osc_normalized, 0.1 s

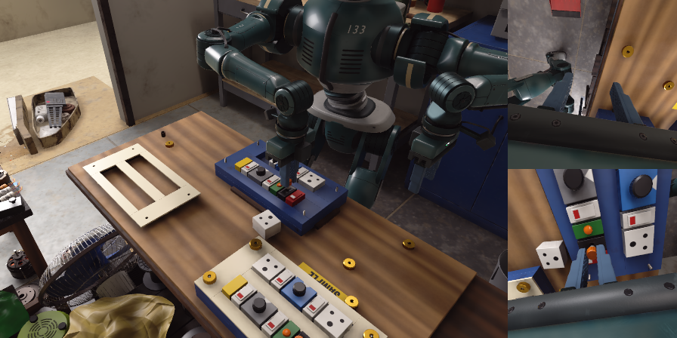R 454 81 101, 1 0 -100, -98 19 -1, 14. L 329 341 137, 0 0 -100, 98 -19 0, 56. Base. Camera 1070 424 672, -64 -46 -61, -58 81 0

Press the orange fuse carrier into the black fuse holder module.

[0.000, 0.000, 0.000, 0.000, 0.000, 0.000, 1.00, 0.000, 0.000, 0.000, 0.000, 0.000, 0.000, -0.01, 0.000, 0.000, 0.000]
